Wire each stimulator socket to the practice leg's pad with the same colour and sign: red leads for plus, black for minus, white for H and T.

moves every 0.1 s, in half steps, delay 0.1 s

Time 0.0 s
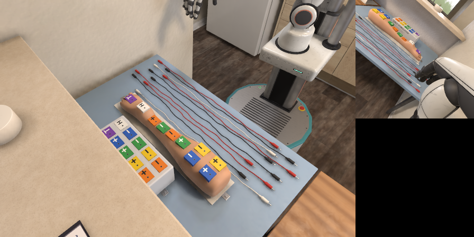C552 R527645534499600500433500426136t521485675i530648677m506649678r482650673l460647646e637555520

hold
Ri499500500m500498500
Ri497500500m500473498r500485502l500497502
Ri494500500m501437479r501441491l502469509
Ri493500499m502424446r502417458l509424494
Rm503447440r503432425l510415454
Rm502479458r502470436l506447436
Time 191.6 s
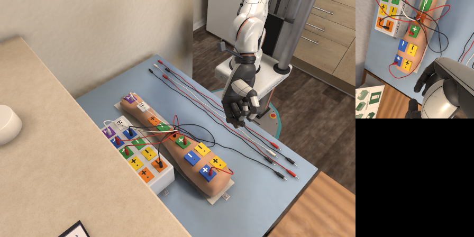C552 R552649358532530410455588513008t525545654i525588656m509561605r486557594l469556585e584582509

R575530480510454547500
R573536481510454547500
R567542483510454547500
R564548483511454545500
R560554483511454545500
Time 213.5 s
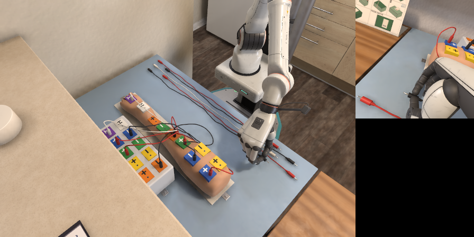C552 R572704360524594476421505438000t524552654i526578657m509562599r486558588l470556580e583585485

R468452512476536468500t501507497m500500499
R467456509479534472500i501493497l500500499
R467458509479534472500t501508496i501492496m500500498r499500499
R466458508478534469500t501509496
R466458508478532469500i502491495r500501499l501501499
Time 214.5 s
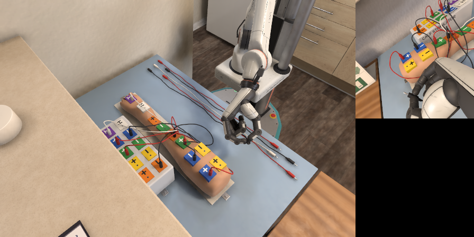C552 R554678361534551421410541488000t524552655i527578657m509562596r486559586l470557578e583582505

R462460506477528467500
R460462505477528467500t502513494i502488493m500501499r500501498l501500499
R459462504476528466500
R459464504478526465500t502515493i502486492m500501498l500501499
R459464504478526465500
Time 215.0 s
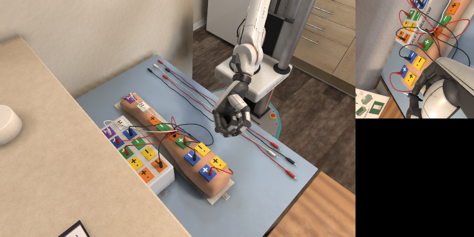C552 R543666361522523405426568499000t525552655i527578657m509563595r486559584l470557576e584582509

R457462503477526464500
R455464502478524462500t502516492i503485491m500500499r499500498l501500499
R452466503478522462500
R452466503478522462500t503517491i504484490m500500498r500501498l500500498
R454468504479522460500
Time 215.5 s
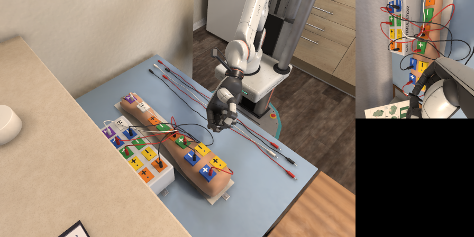C552 R530656361502497400453588497000t524552655i526578657m509563593r486560582l469558575e585582510

R452468503477522459500t503519490i504483490r500501499
R451468502476522461500
R448470503476520461500i504482489m500501499r499501499l501501499
R448472503479518460500t503520489i504481488m500501498
R446472502477520459500
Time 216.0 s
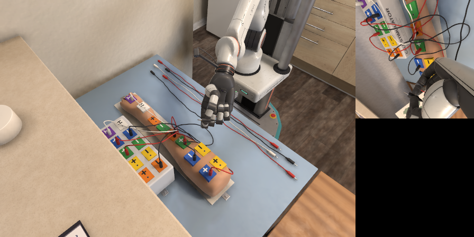C552 R516647361477480405486597483000t524553655i526578657m509564591r486561581l469559573e584582508

R444474501476520457500
R440476501476518457500
R432476503473520450500
R426480502471522445500
R421484501470520444500
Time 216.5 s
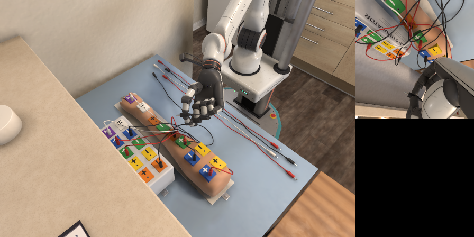C552 R498640361450475417521589460000t524553655i527578657m509564589r485561580l469559573e580582503

R418488502471518442500
R416496503471518442500
R418504502472518440500
R420518503473516439500
R428528505474514440500
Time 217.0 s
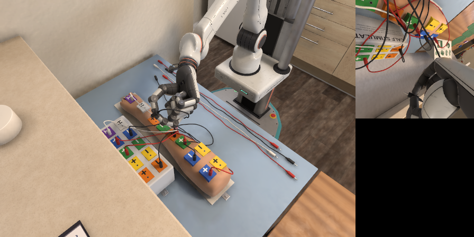C552 R474639362425490434552553433000t524553655i527578657m509564589r485561580l469559573e571584495

R438542504477512439500
R448552503479510440500
R464560503484508452500
R479560504489506466500
R491538504494502483500
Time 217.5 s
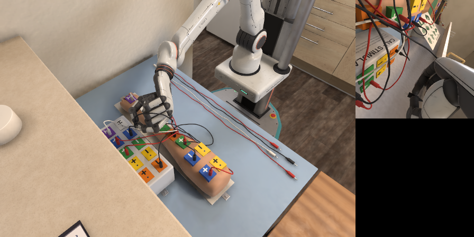C552 R458653362421521442560506420000t524553655i527578657m509564589r485561580l469559573e558589487

R498512503498500495500
hold
Rt502516492i502484491m500500499r500501498l500500499
Rt501511495i501488494m500500498r500501497l500501498
Rt501509496i500490495m500500499r500501498
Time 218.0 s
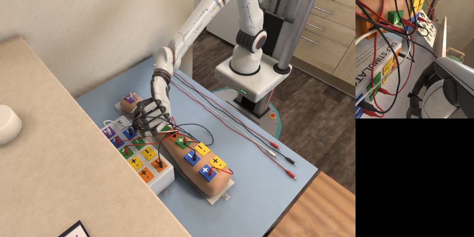C552 R457659363423526442560499420000t524553655i528578657m509564589r485561580l469559573e556590485

R502496501l501500500
R503496502r500500501
hold
hold
hold
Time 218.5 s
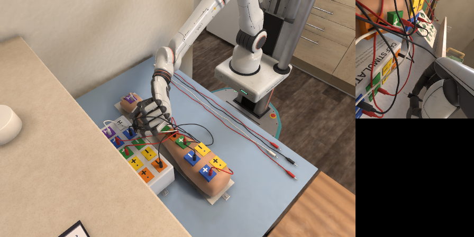C552 R457659363423526442560500420000t524552655i526577658m509564588r486562579l469560572e556590485

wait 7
R501522503498500499500
R501546503
R501558503499500497500t501511495i502489494m500500501
R503554504t501510495i502490494
R503550504498500499500
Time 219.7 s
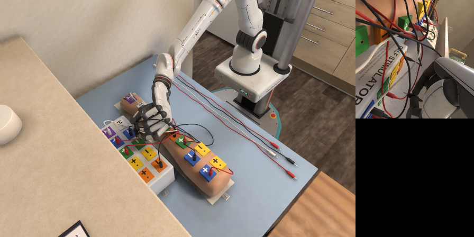C552 R457667363423527442560498420000t524552655i526577658m509564588r486562579l469560572e553592483

R501544503
R499532502
R499516502
R501512503t502512494i502488493
R501510503t503514493i503486492
